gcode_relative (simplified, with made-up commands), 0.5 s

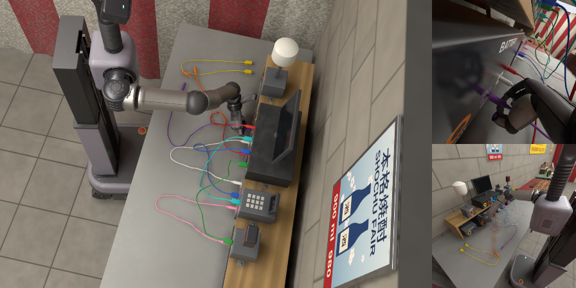R 574 -117 32, 44 -10 -89, -22 -97 0, 3, tips 15 27 90, 15 47 91, 6 38 52, -9 37 47. Base. Camera 319 -1008 1816, 7 42 -91, 100 -1 7

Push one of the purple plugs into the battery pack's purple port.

G91 G1 X5.3 Y1.1 Z0.5 A0.0 B0.0 C0.0 S0.0
M100 (thumb) 1.8 15.8 -13.1
M100 (index) 3.4 -12.8 -13.7
